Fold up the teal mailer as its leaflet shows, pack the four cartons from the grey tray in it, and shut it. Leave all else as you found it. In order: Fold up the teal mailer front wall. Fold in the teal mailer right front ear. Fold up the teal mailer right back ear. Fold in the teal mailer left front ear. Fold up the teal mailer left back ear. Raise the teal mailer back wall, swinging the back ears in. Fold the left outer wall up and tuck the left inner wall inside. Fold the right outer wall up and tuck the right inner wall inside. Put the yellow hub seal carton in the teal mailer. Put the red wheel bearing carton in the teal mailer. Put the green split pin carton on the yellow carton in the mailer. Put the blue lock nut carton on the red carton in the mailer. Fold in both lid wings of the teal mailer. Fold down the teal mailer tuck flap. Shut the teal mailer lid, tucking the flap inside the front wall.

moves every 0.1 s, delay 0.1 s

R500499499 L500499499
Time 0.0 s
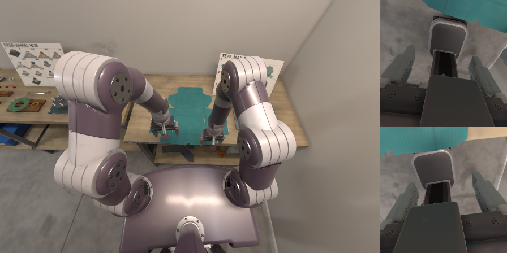C560 R526685329500600499600500506094e528559318 L468659332500600501600500505094e457542296

B504502498
B515506494
B530512489
B542517485
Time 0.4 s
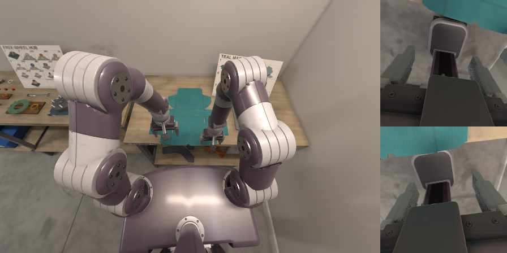C559 R525684331500600500600500506094e528559320 L467658333500600501600500505094e457542297

B549520483
B552520482
B549519482
B541516484
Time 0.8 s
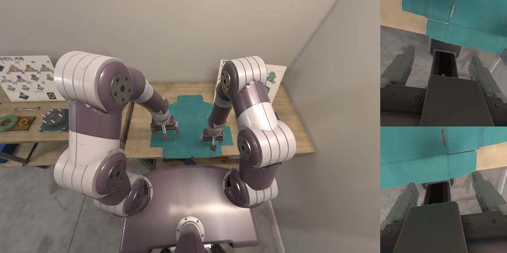C560 R526685329500600499600500506094e530559315 L468659331501600500600499505094e459542292

B528511489
B514506495
hold
hold
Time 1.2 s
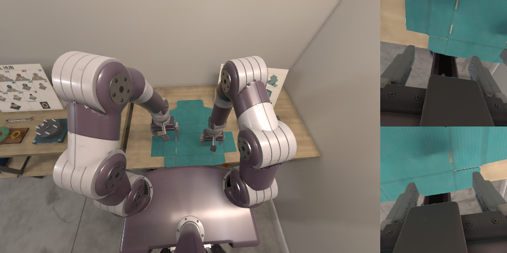C560 R526685328500600499600500506094e529558316 L468659330501600500600499505094e458542293

hold
hold
hold
hold
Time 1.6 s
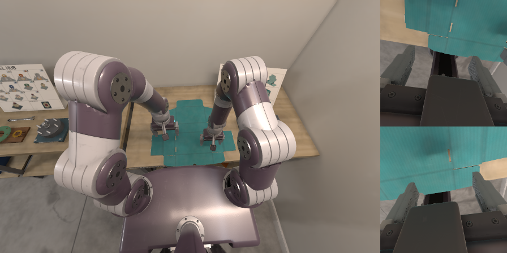C560 R526685330500600499600500506094e528559319 L468659332500600501600500505094e457542296

hold
hold
hold
hold
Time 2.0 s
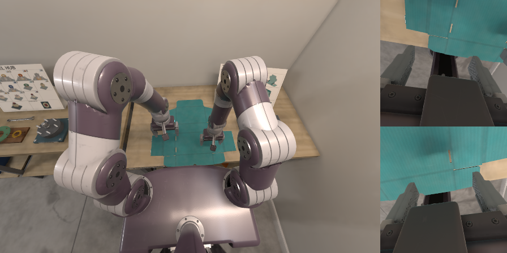C560 R526685329500600499600500506094e528559318 L468659332500600501600500505094e457542296

R500503500e500504500 L500503500e500504501
R500509500e500510500 L500509500e500510500
R500514499e500515500 L500514499e500515499
R500514498e500515499 L500514498e500515499
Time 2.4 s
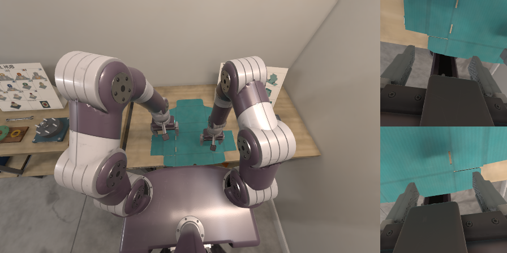C560 R526685329500600499600500506094e528558318 L468659332500600500600500505094e458541296

R500509498e500510499 L500509498e500510499
L500502499
hold
hold
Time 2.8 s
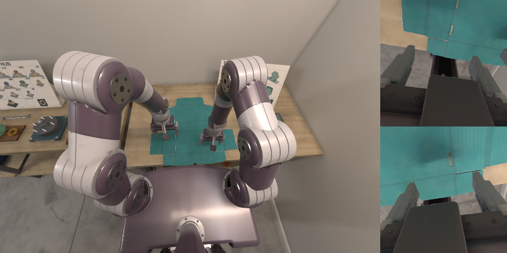C560 R526685329500600499600500506094e528559318 L468658332500600501600500505094e457542296

hold
R498500499500498500500 L501502500500502500500
R486503495501485500500 L504512507500515500500
R474507490501471499500 L508523515500529500500
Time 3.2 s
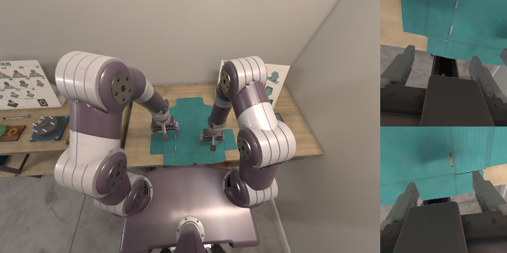C560 R525685329500600499600500510094e528559318 L468660332500600500600500501094e458542296

R468509488502465499500 L509529518500535500500
R467509488502465499500 L510529518500536500500
R468509486502464499500 L511528517501536499500
R468509487502464499500 L510528518501536499500
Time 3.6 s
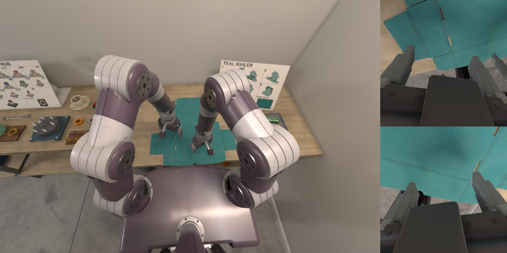C560 R512689325502600502582497557094e519563311 L473672340500600499587500451094e462552308

R468509487501464500500 L510529519501536500500
R467509487501464500500 L510530519501536500500
R467509488501464500500 L510529519501536500500
R468510487502464500500 L510529518501535500500
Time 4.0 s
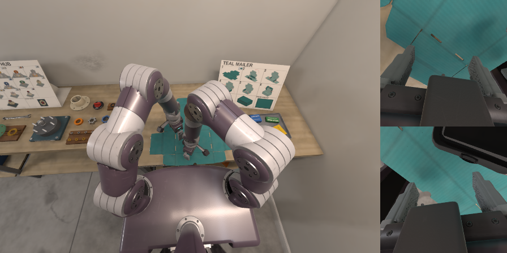C560 R497693320502600505540495591094e508567306 L477685348500600500550500413094e467564318

R470511488502467500500 L510528516501531499500
R474513490501471500500 L508527513501526499500
R484515494500482500500 L504522507501516500500
R494515497500493500500 L502516503
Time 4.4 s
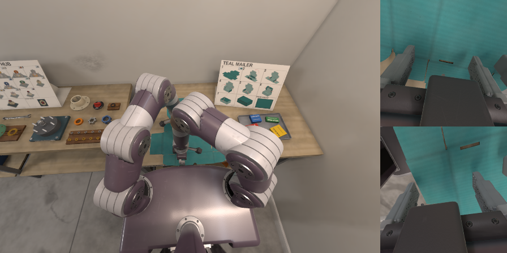C560 R486699316500600507496493600094e499573302 L481698355500600500509500400094e470576325

R499508498 L501508500
hold
L500499499500500500500
hold
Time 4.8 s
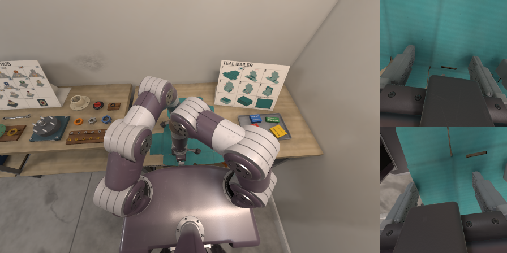C560 R485702316500600507493493600094e497577301 L481701355500600500507500400094e471580327

R500500500
L500501499
L500507498
L499513498
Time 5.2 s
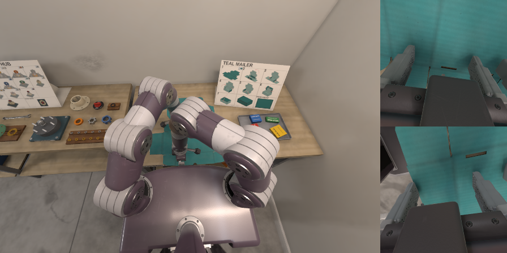C560 R485702316500600507493493600094e498577301 L481702355500600500507500400094e471581327

L499512498
L500507498
hold
L500506498
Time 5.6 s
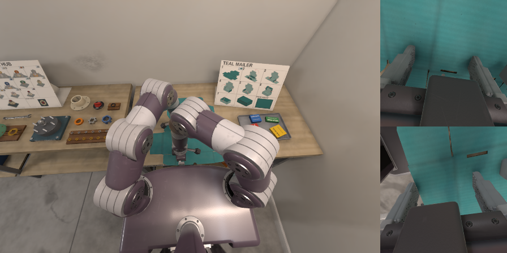C560 R485702316500600507493493600094e498577302 L481704356500600501507501400094e471583329

L500505498
L498505499
L493504505
L486504512
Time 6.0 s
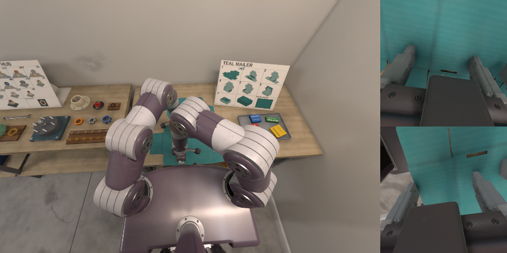C560 R485702316500600507493493600094e497577302 L480704356500600501507501400094e471583328

L482504517
L482505518500500500500
L482505517
L482505517
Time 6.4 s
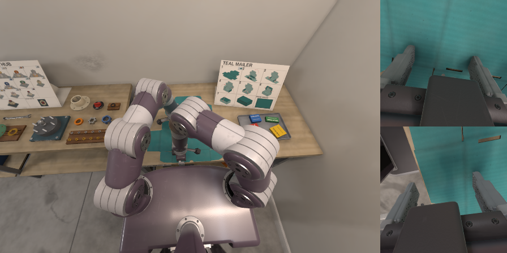C560 R485702316500600507493493600094e497577302 L474704363500600501506501400094e466585331

L482504517
L483504516
L488504510
hold
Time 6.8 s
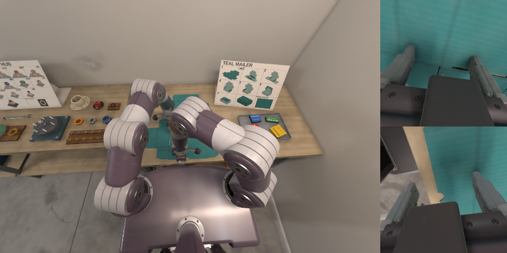C560 R485702316500600507493493600094e497577302 L467704370500600501507501400094e460587333

L499505499
L500505498
L501505497
hold
hold
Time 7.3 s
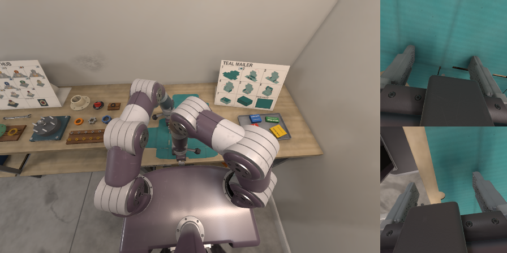C560 R485702316500600507493493600094e498577302 L467704370500600501506501400094e460587333

hold
L500506497
L500508497
L500509497
L500510497
hold
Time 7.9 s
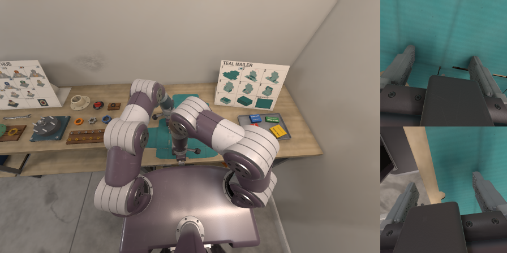C560 R485702316500600507493493600094e497577302 L467704370500600501507501400094e460588334

L501511497
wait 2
R502500509500501500500
R504500524500503500500
R504503526
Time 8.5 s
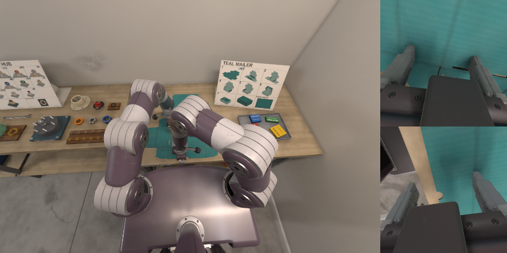C560 R486702319500600507494493600094e498577304 L467704371500600501506501400094e460588334

R502507515
R500507504
R500504500
R500503501501501501500
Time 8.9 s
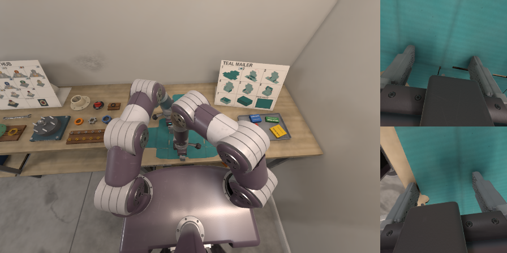C560 R486704324500600506496494600093e497579310 L467704371500600501507501400094e460588334

R500501501
hold
R499500500
hold
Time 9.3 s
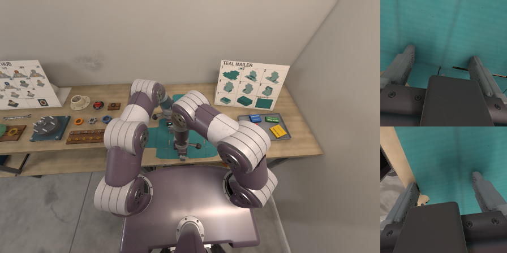C560 R486704324499600506496493600093e498579310 L467704370500600501507501400094e460588334

hold
R500500505
R500500509
R500499510
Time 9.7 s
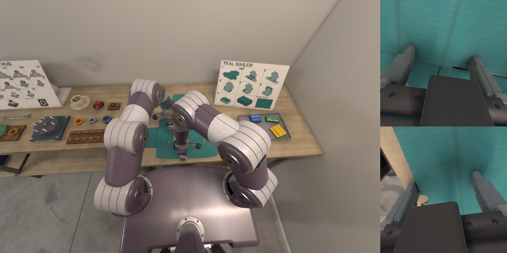C560 R486704325499600507496493600094e498579310 L467704371500600501507501400094e460588334

R499498511
R498493511
R497488511
R496484512
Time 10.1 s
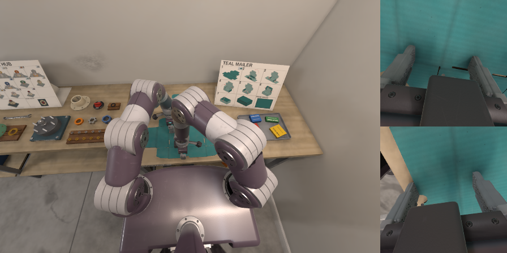C560 R487702327500600506496494600094e497578313 L467704371500600501507501400093e460588334

R496481513 L500512496
R495481514
R496484513
R500489501
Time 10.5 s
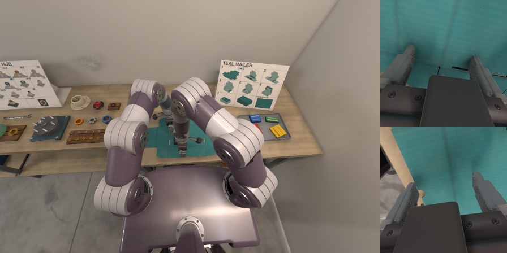C560 R486695330499600506496494600094e497571314 L467704371500600501508501400093e460588334

R505494486
R516502485
R527509491
R533514496
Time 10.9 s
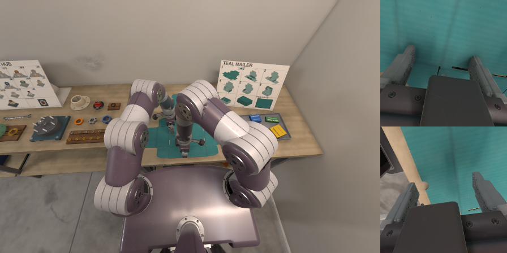C560 R491695326499600508497492600094e502569310 L467704371500600501508501400093e460588334

R532516498
R523517499
R513515500500500499500
R506509500
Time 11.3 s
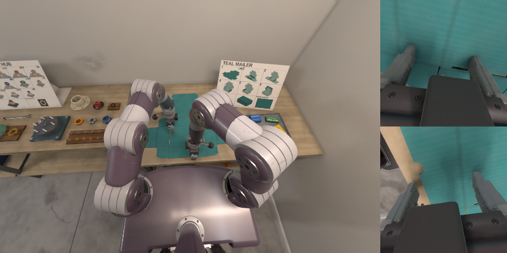C560 R502702324499600507496493600094e511575308 L467704371500600501508501400093e460588334

hold
hold
hold
hold
R501500505500499500500
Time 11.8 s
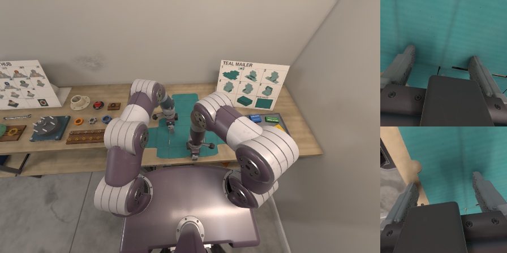C560 R503703324499600507496493600094e512578308 L467704371500600501508501400093e460588334

R501501509500498500500
R501501509499498500500
R501499507
R500491506500499499500
